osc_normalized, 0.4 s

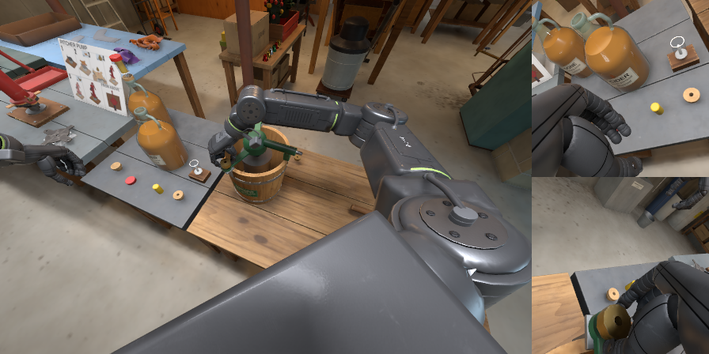R 472 -66 268, -1 0 -100, 24 97 0, 14, tips 7 20 104, 14 55 105, 5 38 58, -9 35 52, -18 34 47. L 562 299 313, -22 8 -97, -88 42 23, 23, tips 13 -21 105, 18 -56 106, 4 -57 106, -11 -57 103, -23 -59 92. Base. Camera 119 -30 691, 50 -25 -83, -44 -90 0

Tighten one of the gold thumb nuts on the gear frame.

[0.000, 0.000, 0.000, 0.000, 0.000, 0.000, 0.42, -0.035, -0.118, 0.023, -0.005, 0.115, 0.028, 0.000, 0.000, 0.000, 0.000, 0.000, 0.000, 0.000, 0.000, 0.000, -0.002, 0.000, 0.001, 0.000, 0.000, 0.000, 0.44, 0.000, 0.000, 0.000, 0.000, 0.000, 0.000, 0.000, 0.000, 0.000, 0.000, 0.000, 0.000, 0.000, 0.000, 0.000, 0.000, 0.000, 0.000]
